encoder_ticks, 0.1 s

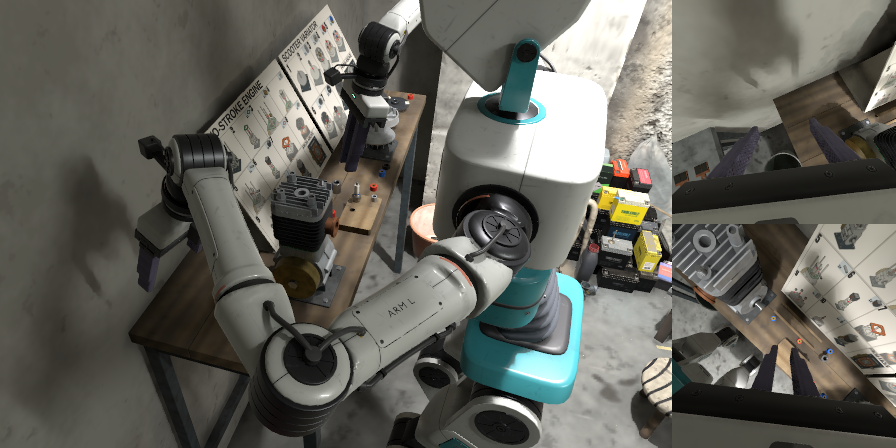R joints 128 39 -110 126 -72 71 39, 375 -108 195, 17 11 -98, 67 -74 3, 23. L joints 107 68 -88 110 -92 83 32, 508 318 230, 42 -7 -91, -18 -98 0, 93. Torso joints 346. Base. Camera 34 773 824, 29 -70 -65, -92 -39 0
3500,2494,797,3476,1225,2851,2487,23,3260,2827,1044,3303,1006,2990,2417,93,346,0,0,2048

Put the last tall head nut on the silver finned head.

3447,2524,771,3459,1234,2902,2303,23,3260,2827,1044,3303,1006,2990,2418,93,346,0,0,2048
